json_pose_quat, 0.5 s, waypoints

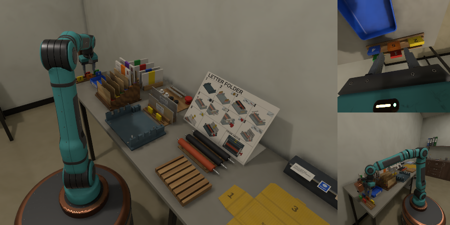R 453 569 74, 2 24 -97, -100 8 0, 54. Camera -162 -809 802, 58 56 -59, 72 -69 6
{"arm": {"position": [0.453, 0.569, 0.074], "rotation": [0.089, -0.673, 0.730, 0.081], "gripper": 0.054}}

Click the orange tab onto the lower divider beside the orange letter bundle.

{"arm": {"position": [0.451, 0.569, 0.044]}}
